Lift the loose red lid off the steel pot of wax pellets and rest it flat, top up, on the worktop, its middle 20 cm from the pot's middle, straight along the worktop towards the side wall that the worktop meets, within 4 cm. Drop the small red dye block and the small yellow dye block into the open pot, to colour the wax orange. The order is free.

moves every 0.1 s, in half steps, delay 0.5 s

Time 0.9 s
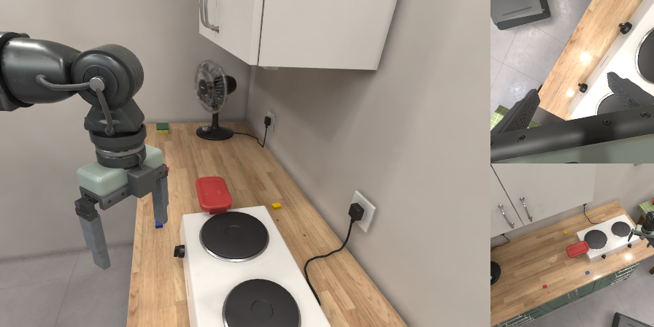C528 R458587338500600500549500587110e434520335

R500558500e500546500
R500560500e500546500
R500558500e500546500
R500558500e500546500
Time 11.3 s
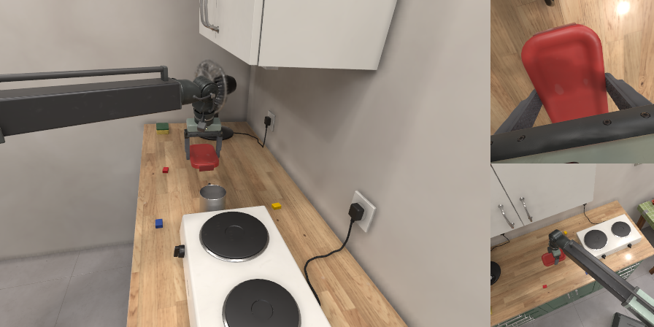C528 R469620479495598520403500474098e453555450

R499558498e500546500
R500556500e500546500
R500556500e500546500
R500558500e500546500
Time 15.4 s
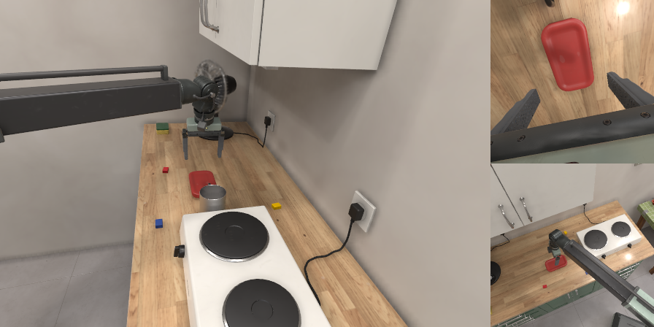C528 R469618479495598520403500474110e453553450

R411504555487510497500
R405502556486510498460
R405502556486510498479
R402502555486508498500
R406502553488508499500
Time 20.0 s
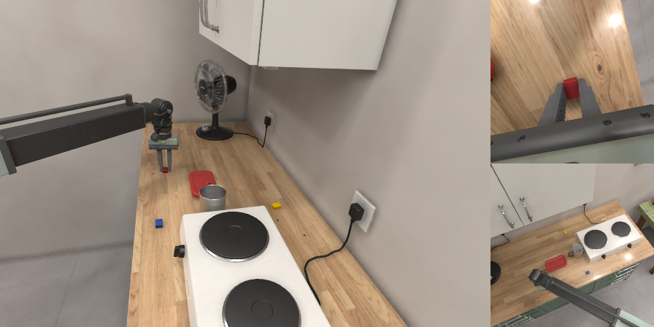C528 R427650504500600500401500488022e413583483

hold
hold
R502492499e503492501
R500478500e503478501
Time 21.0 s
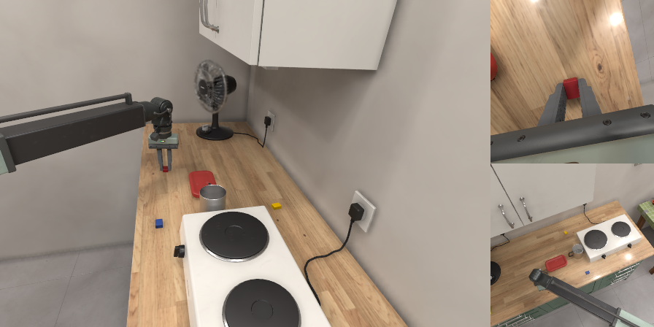C528 R427647504500600501401500488022e413579483

R500440500e501454502
R500442500e501454502
R500440500e501454502
R500446500e501454502
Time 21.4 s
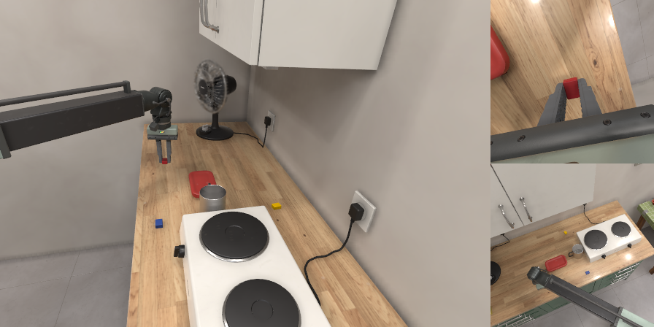C528 R427637504500600501401500488022e413569483

R500458500e501458502
R499476498e501476502
hold
hold
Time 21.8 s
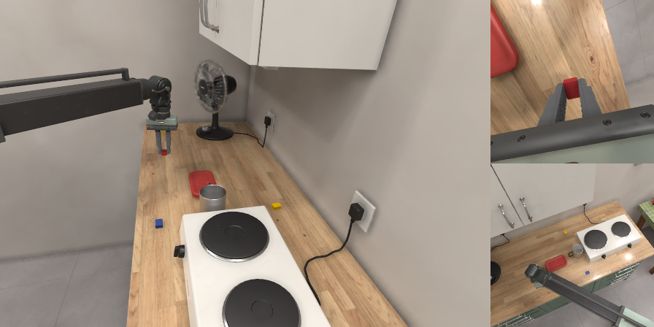C528 R427626504500600501401500488022e413559483

hold
hold
R519500477500492500500
R539500453498482501500
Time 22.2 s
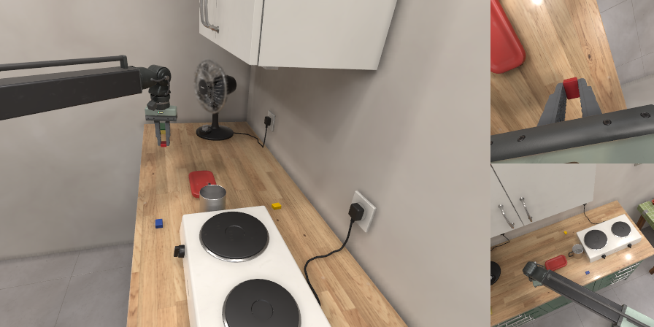C528 R427620504500600501401500488022e413553483

R556498430498472501500
R562500423500468500500
R565500417500466500500
R565500417500466500500
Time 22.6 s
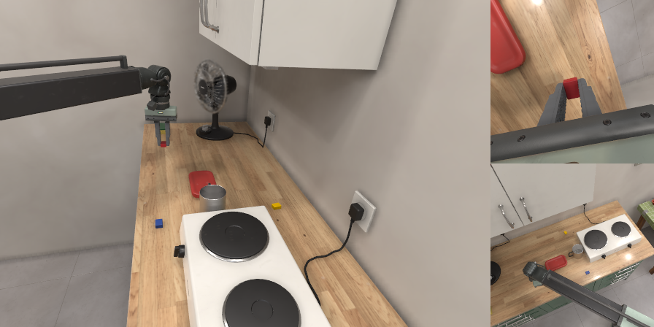C528 R429620501500600500401500484022e414553481

R567498416499466498500
R565498417499468498500
R565500417499468498500
R565500417498466501500
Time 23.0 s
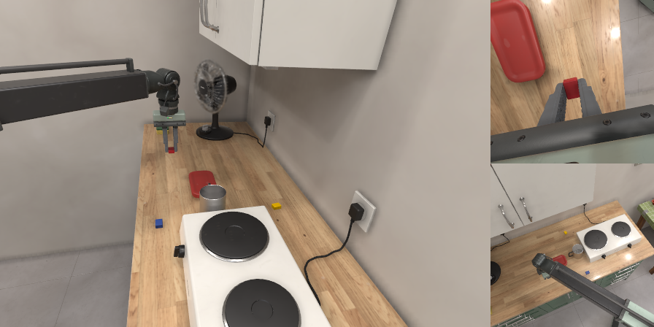C528 R440620487499600501406500465022e425553467

R565500417498466501500
R565500417499466498500
R565500417499468498500
R565500417499468498500
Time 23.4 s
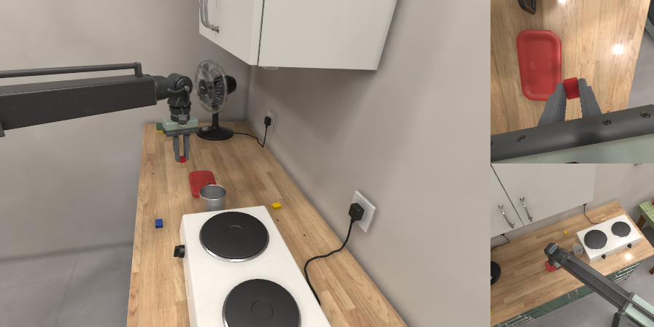C528 R454620470500600501417500444022e436553452

R565500417500466500500
R563500421500466500500
R552500435500474500500
R538498451499482498500
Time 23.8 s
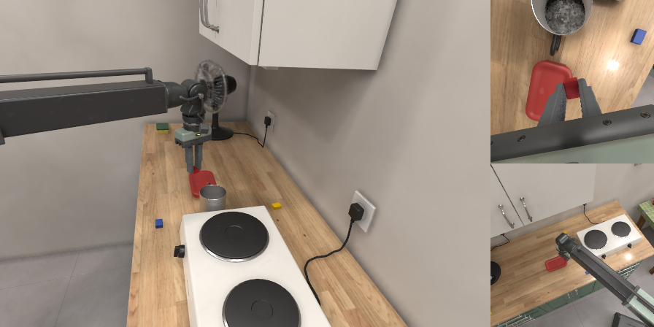C528 R469620450500600500435500424022e448553437

R520498474497490499500
hold
hold
hold
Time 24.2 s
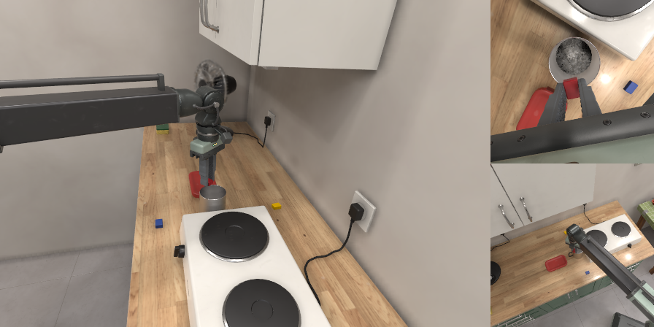C528 R480620437499600501451500413022e460553423

R500502500
R500510500e499512498
R500526500e499526498
R500542500e499540498
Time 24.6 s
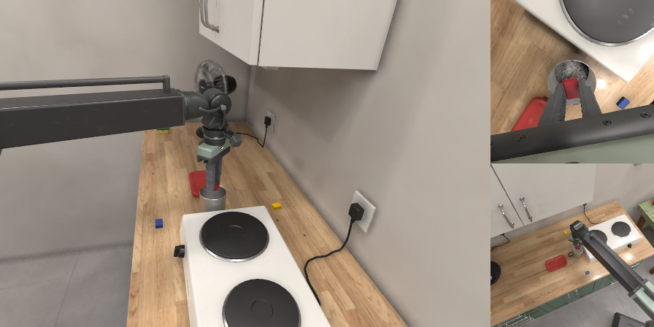C528 R483620433499600499455499410022e462553420

R500550500e499548498
R500544500e499544498
R500530500e499532498
hold
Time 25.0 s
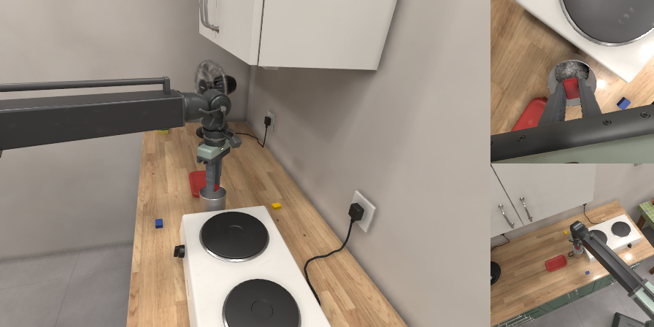C528 R483622433500600500455499411022e462555420

hold
hold
hold
hold
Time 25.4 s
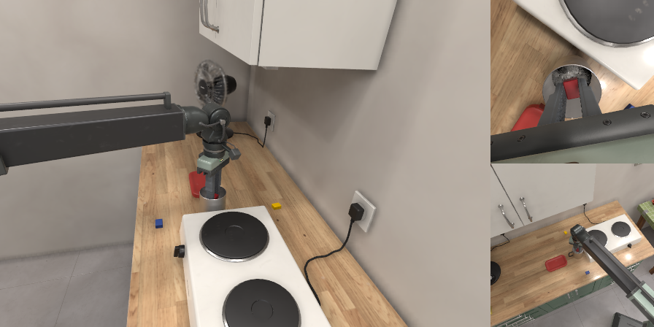C528 R483631433499600500455499411022e462564420

R500500500502500499510
R500500500502500499509
R500500500500500500500
hold
hold
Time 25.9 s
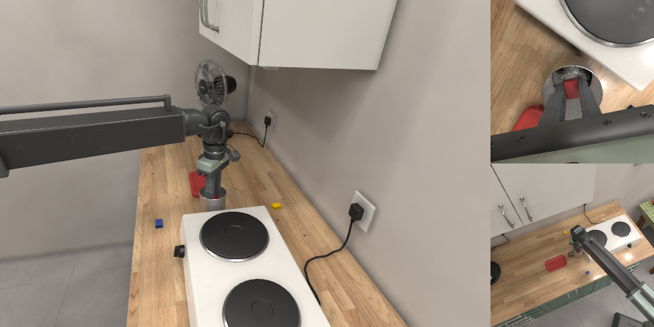C528 R483631433499600500455499411022e462564420

hold
hold
hold
hold
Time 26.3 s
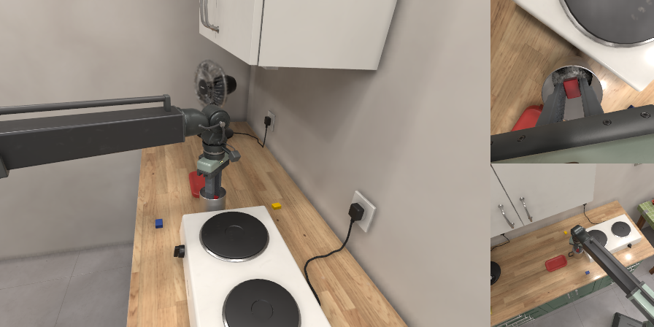C528 R483631433500600500455500411031e462564420

hold
hold
hold
hold
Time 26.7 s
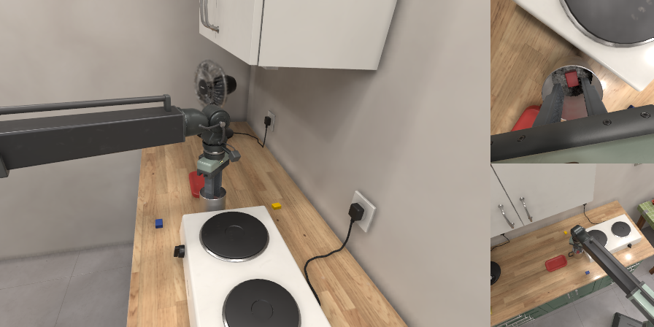C528 R483631433500600500455500411031e462564420

R500498500
R500488500e500488500
R500472500e500472500
R500456500e500460500
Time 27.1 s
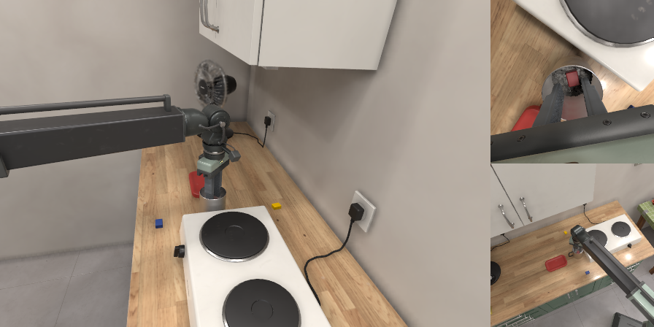C528 R483631433500600500455500411031e462564420

R500452500e500454500
R500456500e500456500
R500470500e500470500
hold
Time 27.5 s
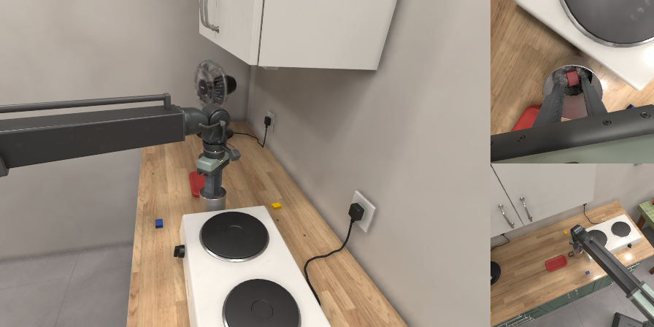C528 R483629433500600500455500411031e462562420

hold
hold
hold
hold
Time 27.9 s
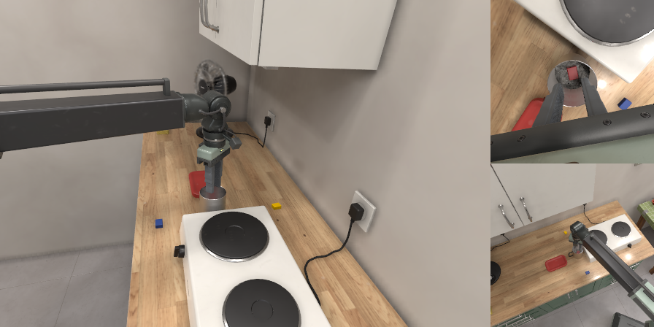C528 R483620433500600500455500411031e462553420

hold
hold
hold
hold
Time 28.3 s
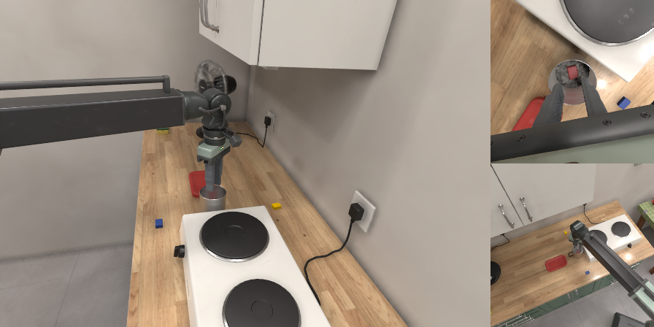C528 R483620433500600500455500411031e462553420

hold
hold
R520500494496492493524
R539498489492486484500
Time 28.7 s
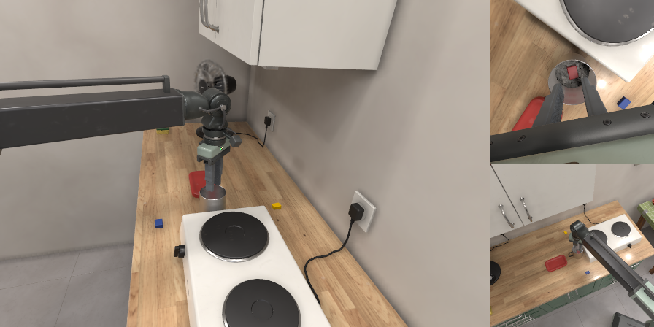C528 R483620433500600500455500411031e462553420

R559496488491482478500
R570492491491478473500
R576488495490476471500
R577484501491476469500
R576480508492476468500
